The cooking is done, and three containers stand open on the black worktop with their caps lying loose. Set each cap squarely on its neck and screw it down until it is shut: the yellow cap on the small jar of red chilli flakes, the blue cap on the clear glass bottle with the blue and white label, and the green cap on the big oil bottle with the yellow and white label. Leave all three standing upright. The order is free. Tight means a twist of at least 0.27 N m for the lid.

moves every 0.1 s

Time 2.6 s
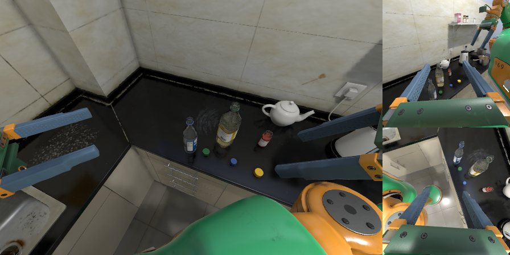C553 R541555281468590528570503571080e589534238 L460549287587507549550494413080e413585228

R500500499 L500500499
R500500500500499500500
R500499505501497500500
R500499513503492501500e503501509
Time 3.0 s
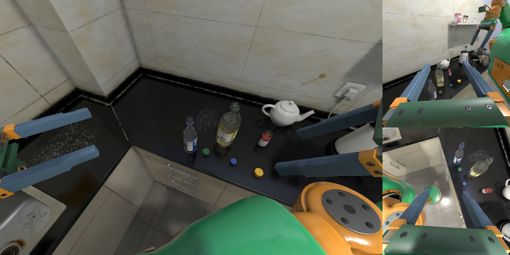C553 R541555283466590528567502574080e589534240 L460549287587507549550494414080e413585228

R501499522505487502500e505503515
R502501532507482501500e506503521
R502506541510478500500e506505528
R502514549511475499500e505506532
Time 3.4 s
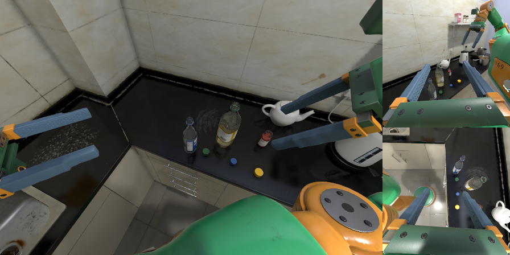C553 R541557298457587525544495590080e591536249 L460549287587507549550494414080e413585228

R503524554512473496500e504509535
R504537556513471493500e501512539
R504551554514469489500
R505565549513467486500
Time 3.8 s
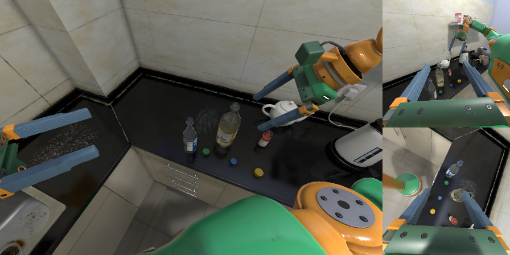C553 R543576321456588519498479598080e592541265 L460549287587508550550494414080e413585227

R506575540512464483500
R507583528511460480500
R507584517509458478500
R508581507507457478500
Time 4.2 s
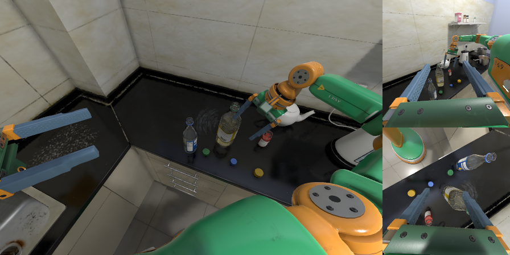C553 R545611331474596507437478575080e587550280 L460549287587508549550494414080e413585227

R509573499505457480500e486522523
R509562493503459483500e486517518
R509550492502463485500e487515514
R507538492501471489500e490513509
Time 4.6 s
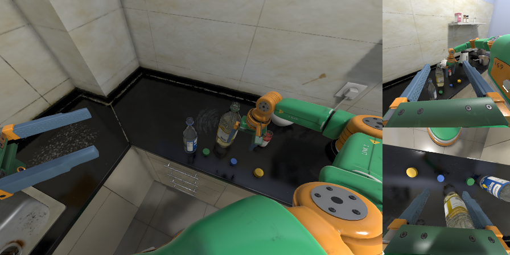C553 R549636329495600500404495527080e581558288 L460549287587508549550494414080e413585227

R505525493501480492500e492509507
R503513496501489496500
R501504498500496498500
hold
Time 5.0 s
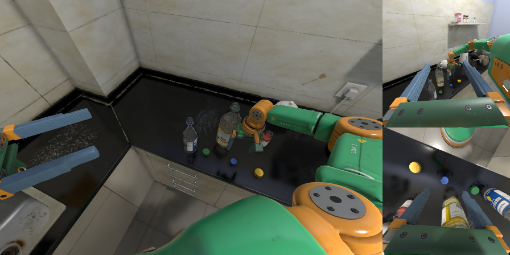C553 R550641328500600500401500512080e579561290 L460549287587507549550494414080e413585227

hold
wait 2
R499499498
R499499497
hold
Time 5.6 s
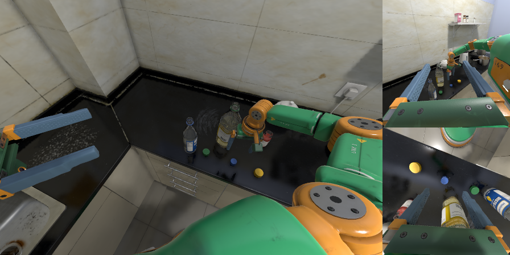C553 R550641328500600500401500512080e579561290 L460549287587507549550494414080e413585227

hold
hold
R500503499e500503500 L500503499e500503501
R500510499e500510500 L500510499e500510501
R500518499e500518500 L500518498e500518500
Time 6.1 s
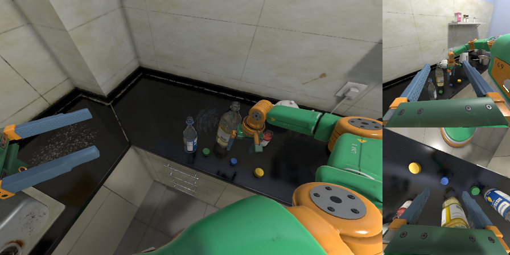C553 R550642328500600500401500512080e579561290 L460549287587507549550494414080e413585227

R500524499e499522501 L500524498e501523499
R500526499e499523501 L500526499e502524499
R500523499e499522500 L500524499e501522500
R500520499e500521500 L500521498e500521500
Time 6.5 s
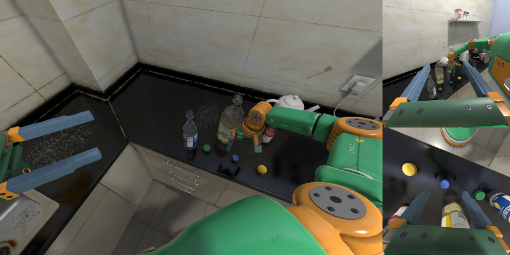C553 R550643328500600500401500512080e579561290 L460551287587507549550494414080e414586226

R500519499e500521500 L500520498e499520501
R500516499e501520499 L500517498e498518503
R500509499e501514499 L500509498e497512504
hold
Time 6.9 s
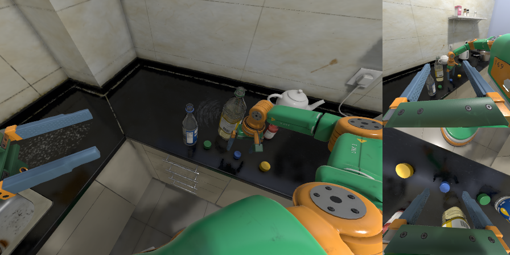C553 R550641328500600500401500512080e579561290 L460549287587507549550494413080e413585227

hold
hold
hold
R500503499 L502505503499499501500
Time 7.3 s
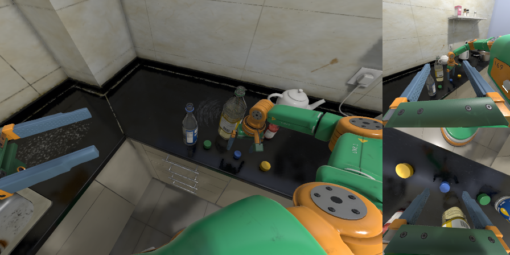C553 R550641328500600500401500512080e579560290 L460549287587507549550494414080e413585227

R500506499 L505512507498498502500
R501510500 L509521514497497504500
R502514500501500501500 L514530520495495506500
R502517500 L518538527494493507500
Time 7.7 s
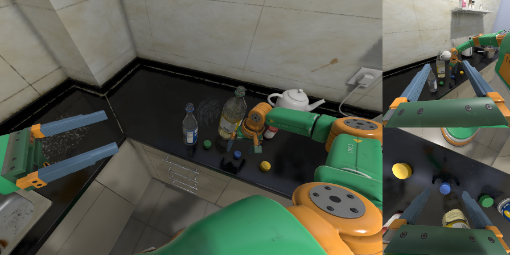C553 R551645328500600500401500512080e579562291 L464557293584515552554492416080e415586228

R502517500 L520544531493491508500
R502515500 L521547533493490509500
R501512499 L521548533493489509500
R500507499 L520548532494489508500e522513514
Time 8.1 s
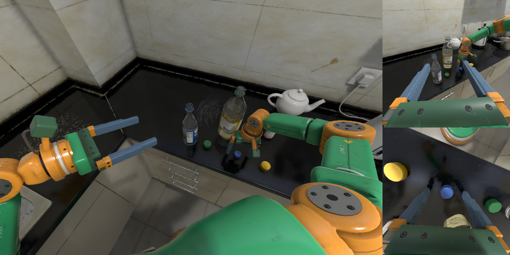C553 R552652328499600500401499512080e577565291 L473577307574530560565491425080e420590232

R499504499 L520548532494489508500
L520548532494488508500
R500500499500500500460 L520547532495488508500
R500500499500500500460 L519547532496488508500
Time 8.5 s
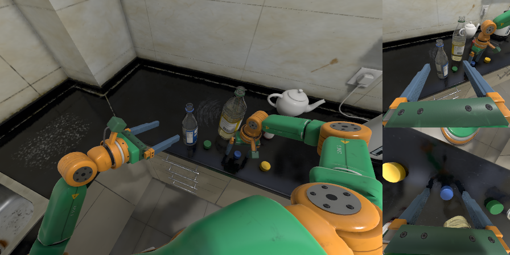C553 R551653328500600500401500512080e576565291 L482598321560542568577494436080e431596238

R499500499500500500460 L518546531496488507500
L516540526497489506500
R499498498 L513533521498490505500
R500494498500500500460 L509524514499493504500
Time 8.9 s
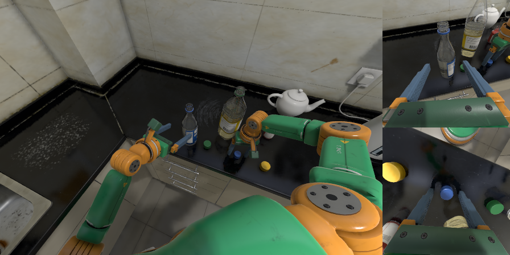C553 R551653328500600500401500512051e576565291 L490615333545550574586498449080e445598243

R499489498500500500460 L506515508499496503500
R498479498500500500468 L502507503500497501500
R496470498
R493464498
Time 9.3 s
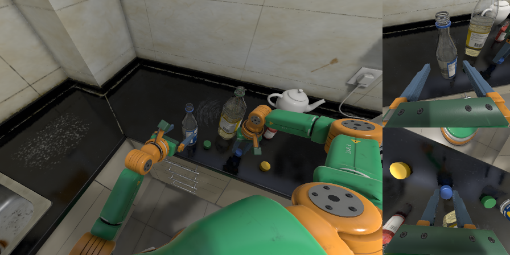C553 R551645328500600500401499512031e578562290 L491619336540551576588500453080e449598244

R491464499
R492472499
R494481499
R497490499
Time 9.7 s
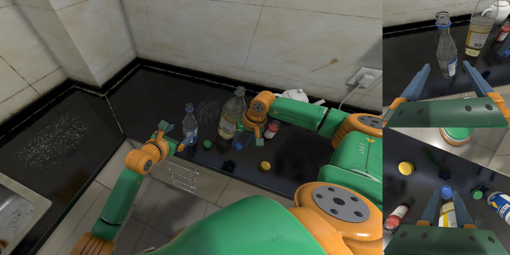C553 R548633328500600500401500513031e580558290 L491619336540551576588500453080e449598244

hold
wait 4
L499499498
hold
hold
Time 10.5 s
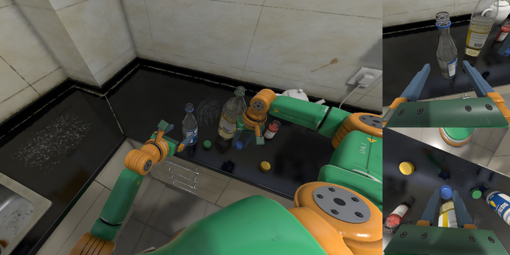C553 R547632328499600500401499513031e580558290 L491619336540551576588500453080e449599244

hold
R497497499500499500500 L501502501
R495493500 L503505505
R492487501500499500500 L507509511
R488482502500498500500 L510511516
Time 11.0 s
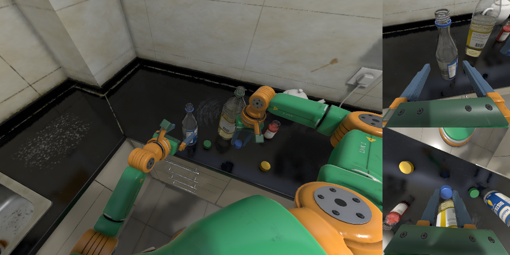C553 R546629329499600500401499512031e579558291 L493621339540551576588500453080e450597246

R485477503500497500500 L512513518
R483474504500497500500 L511514518
R482472504500497500500 L510512515500500500500
R481471503500497500500 L508509512
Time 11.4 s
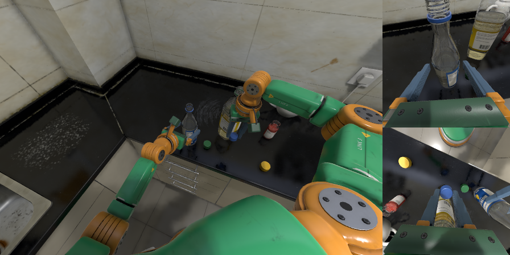C553 R539618331500600500400500508031e575557294 L498627346541552576588500453080e455593253

R481471503500497500500 L505505507
R481472504500497500500 L502502503e501492509
R480473504500497500500
R479475505500496500500 L499500499500500500460
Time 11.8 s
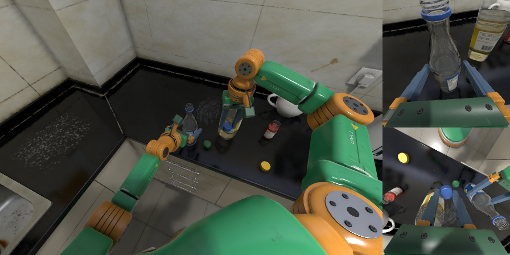C553 R531606333500600500400500503031e569555299 L499629349540552576588500453080e457589257

R478476505500496500500 L499499498500500500460
R477477505500496500500 L500499498500500500460
R476478505500495500500e477484511 L500499498500500500490e501498501
R475479505501495501500e477479509 L500499498500500500490
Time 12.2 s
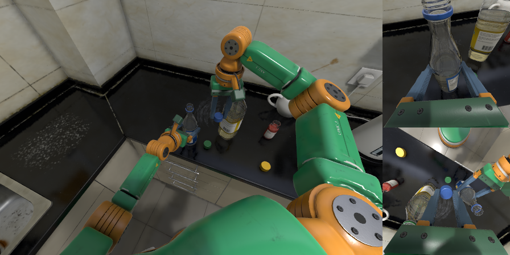C553 R521596336501600499400500497031e559550305 L500629349540551576588500453065e457589257

R475480506501496501500e476480507 L500499498500500500490
R474482506500496501500e471482507
R472487506500496500500e470484504 L500497498
R471491506501496500500 L500495497
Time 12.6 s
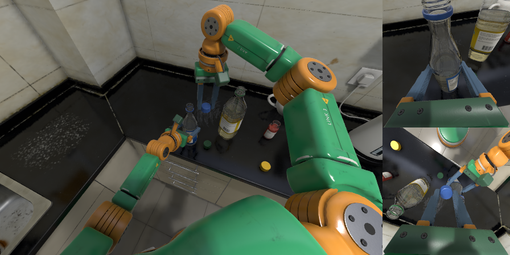C553 R510589339501600499400500491031e548542307 L500629349540552576588500453065e457589256

R472496506501496501500 L500492496
R475500504501497501500 L500489494
R481503501502498501500 L499491488
R487505499501498500500 L499493484
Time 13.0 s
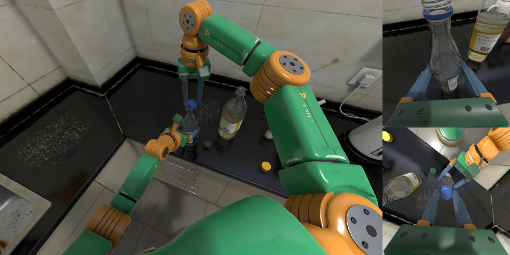C553 R500588342500600500401500486031e537540307 L500627347540552575588500453065e456591253

R493506498 L500497486
R497506498 L501501491
R500504499 L500504495
R501502498 L500505497
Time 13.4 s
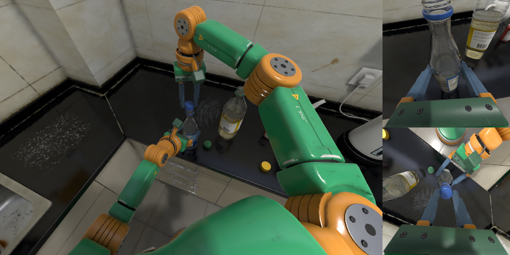C553 R498591342500600500401500485031e535541307 L500628344540552575588500453065e456594251

R500501497 L499503497
L499501497
hold
hold
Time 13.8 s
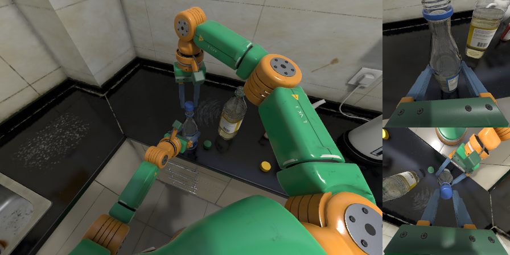C553 R498591342500600500401500485031e535541308 L500629344541551576588500453065e456594251

hold
hold
hold
R500500497
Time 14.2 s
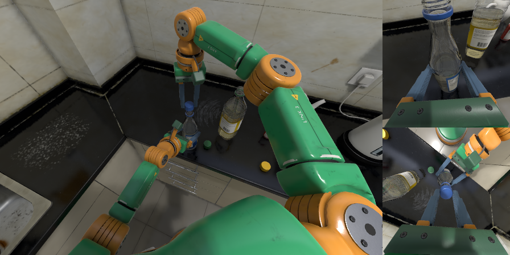C553 R498591343500600500401500485031e534541308 L500629344541551576588500453065e455594251

R500500496
hold
hold
hold
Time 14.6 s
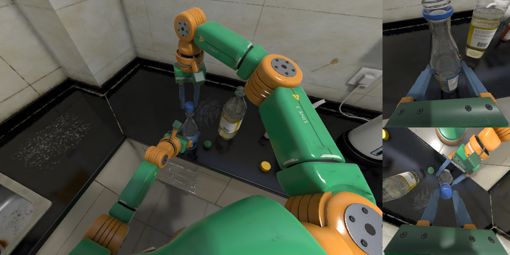C553 R498591342500600500401500485031e535541308 L499629344541551576588500453065e455594251

hold
R500500499
R501501500
R501502500
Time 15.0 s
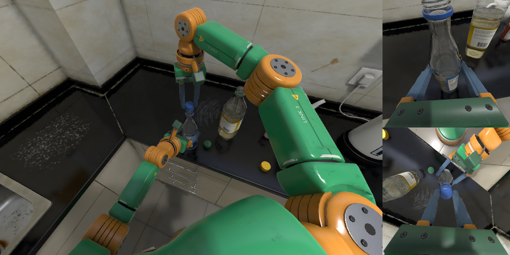C553 R498591343500600500401500485031e535541308 L499629344541551576588500453065e455594251

R500504499
R499505498
R499504498
R500504498
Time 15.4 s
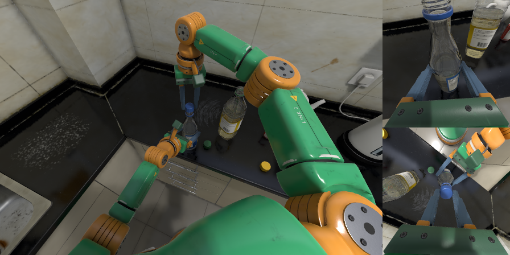C553 R498593343500600500401500485031e535542308 L499629344541551576588500453065e455594251

R500505497
R500505497
R500505498
R499505498
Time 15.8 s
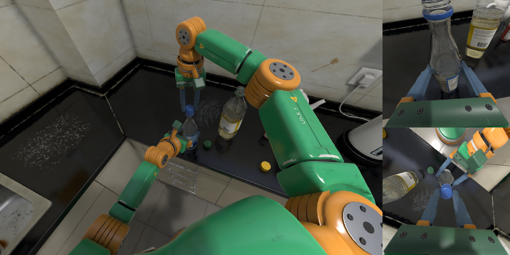C553 R498596343500600500401500485031e535544308 L499629344541551576588500453065e455594251

R499504498
R500504498
R501504498
R500500498 L499498498500500500500
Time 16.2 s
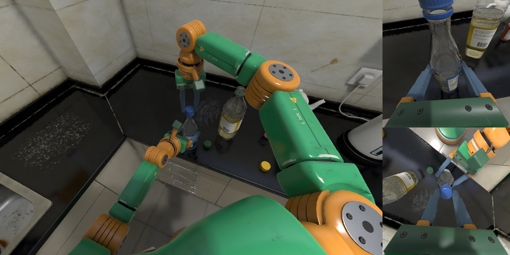C553 R498597343500600500401500485031e536544309 L499629344541551576588500453065e455594252

hold
hold
hold
hold
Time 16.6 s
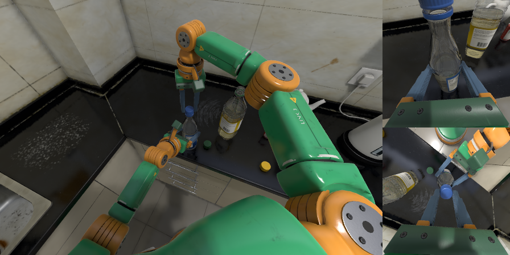C553 R498597343500600500401500485031e536544308 L499629344541551576588500453065e455594251

hold
R500500498500502500500
R500501498500508500500
R500501498500515499500
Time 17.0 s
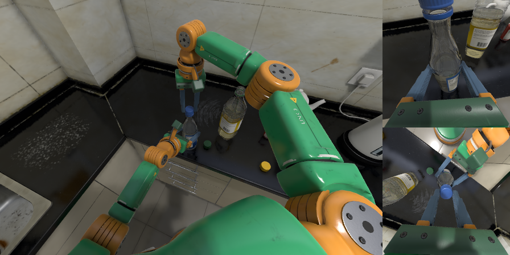C553 R498597343500600500401500490031e536544308 L499629344541551575588500453065e455594251

R501502498500527499500
R501502498499538500500
R501502498499547500500
R501502498499553500500
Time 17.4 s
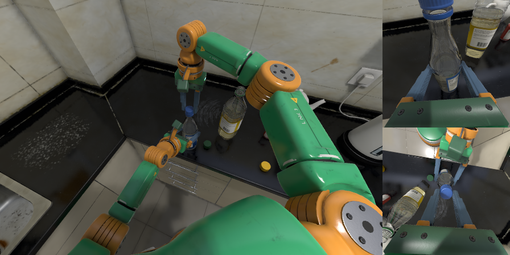C553 R498597343500600500408500540031e536544308 L499629344541552575588500453065e455594251

R501502497498556500500
R500502497498557500500
R500502497498557500500
R500502497498557500500
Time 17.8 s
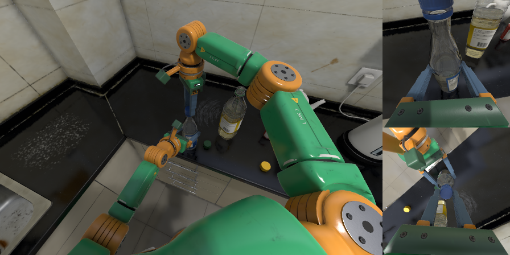C553 R498597343500600501467499594031e537544308 L499629344541552575588499453065e455594251

R500501497498557500500
R500502496497557500500
R500502496497556501500
R499502496498557501500
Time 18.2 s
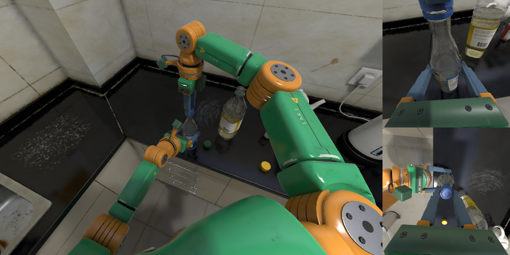C553 R499597343501600501547499588031e537544308 L499629344541552575588500453065e455594251

R499501496498557501500
R498501497498557501500
R498502497498557502500 L499498498
R498502497498556502500
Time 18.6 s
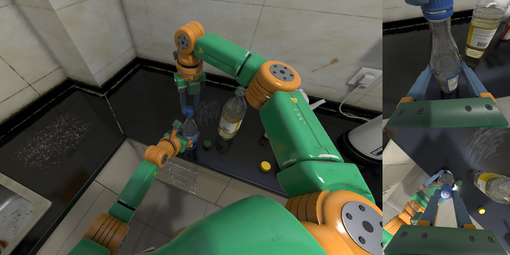C553 R498597342502600501597498524031e536544308 L499629344541552575588500453065e455594251

R498502497498556502500
R498501498498557502500
R498502498498557502500
R498502498499555502500
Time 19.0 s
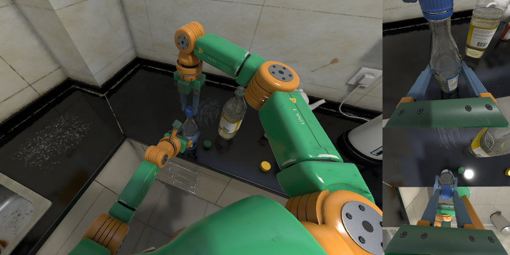C553 R498597342501600500583499445031e536545308 L499629344541552575588500453065e455594251

R498502499499550501500
R499501499499543501500
R499502499500534501500
R499502498500526501500
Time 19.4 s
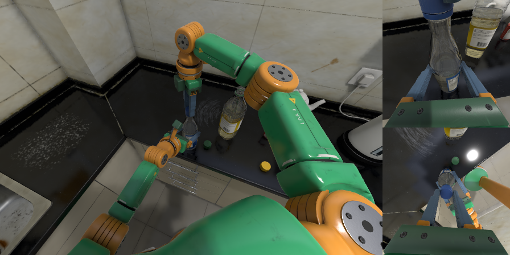C553 R498597342501600500535500406031e536545308 L500629344541552575588500452065e455594251

R499502498500520501500
R500501499500516501500
R500502499500511501500
R500502498500507501500
